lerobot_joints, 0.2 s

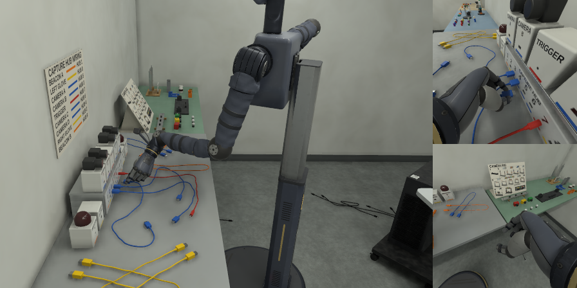R joints 52 119 -111 137 -59 -13 172, 265 -372 240, 19 49 -85, 93 -36 0, 17, tips 15 24 125, 15 70 125, 6 44 74, -10 40 66, -21 39 59. L joints 11 6 -17 76 -41 -88 146, 525 329 49, 55 26 -79, 42 -91 0, 1, tips 14 -34 124, 16 -60 126, 6 -40 63, -9 -38 59, -20 -38 54. Torso joints 908. Base. Camera -221 1397 776, 30 -87 -40, -94 -34 5
{"right_j1.pos": 51.8, "right_j2.pos": 119.2, "right_j3.pos": -111.5, "right_j4.pos": 136.7, "right_j5.pos": -58.8, "right_j6.pos": -13.1, "right_j7.pos": 171.6, "right_grip.pos": 18, "right_thumb_x.pos": 15.2, "right_thumb_y.pos": 24.2, "right_thumb_z.pos": 124.7, "right_index_x.pos": 15.5, "right_index_y.pos": 69.7, "right_index_z.pos": 125.5, "right_middle_x.pos": 6.5, "right_middle_y.pos": 43.6, "right_middle_z.pos": 74.0, "right_ring_x.pos": -10.0, "right_ring_y.pos": 40.2, "right_ring_z.pos": 65.7, "right_little_x.pos": -21.3, "right_little_y.pos": 39.1, "right_little_z.pos": 59.3, "left_j1.pos": 11.1, "left_j2.pos": 6.4, "left_j3.pos": -17.1, "left_j4.pos": 76.4, "left_j5.pos": -41.3, "left_j6.pos": -87.7, "left_j7.pos": 146.4, "left_grip.pos": 1, "left_thumb_x.pos": 14.4, "left_thumb_y.pos": -34.1, "left_thumb_z.pos": 123.7, "left_index_x.pos": 15.6, "left_index_y.pos": -59.9, "left_index_z.pos": 125.8, "left_middle_x.pos": 5.7, "left_middle_y.pos": -40.4, "left_middle_z.pos": 63.4, "left_ring_x.pos": -9.5, "left_ring_y.pos": -38.0, "left_ring_z.pos": 59.1, "left_little_x.pos": -20.4, "left_little_y.pos": -38.1, "left_little_z.pos": 54.3, "t1.pos": 908.2, "forward.pos": 0.0, "left.pos": 0.0, "turn_left.pos": 0.0}

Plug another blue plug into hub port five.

{"right_j1.pos": 51.9, "right_j2.pos": 119.3, "right_j3.pos": -111.6, "right_j4.pos": 136.8, "right_j5.pos": -58.9, "right_j6.pos": -13.0, "right_j7.pos": 171.7, "right_grip.pos": 18, "right_thumb_x.pos": 15.3, "right_thumb_y.pos": 24.2, "right_thumb_z.pos": 124.7, "right_index_x.pos": 15.4, "right_index_y.pos": 69.8, "right_index_z.pos": 125.4, "right_middle_x.pos": 6.4, "right_middle_y.pos": 43.0, "right_middle_z.pos": 73.3, "right_ring_x.pos": -10.0, "right_ring_y.pos": 40.2, "right_ring_z.pos": 65.8, "right_little_x.pos": -20.5, "right_little_y.pos": 38.3, "right_little_z.pos": 58.5, "left_j1.pos": 13.1, "left_j2.pos": 5.9, "left_j3.pos": -16.9, "left_j4.pos": 72.7, "left_j5.pos": -41.1, "left_j6.pos": -86.2, "left_j7.pos": 147.0, "left_grip.pos": 0, "left_thumb_x.pos": 21.1, "left_thumb_y.pos": -73.3, "left_thumb_z.pos": 101.7, "left_index_x.pos": 24.9, "left_index_y.pos": -18.8, "left_index_z.pos": 100.6, "left_middle_x.pos": 5.5, "left_middle_y.pos": -40.3, "left_middle_z.pos": 63.4, "left_ring_x.pos": -9.6, "left_ring_y.pos": -37.8, "left_ring_z.pos": 58.7, "left_little_x.pos": -20.3, "left_little_y.pos": -37.8, "left_little_z.pos": 54.4, "t1.pos": 908.2, "forward.pos": 0.0, "left.pos": 0.0, "turn_left.pos": 0.0}
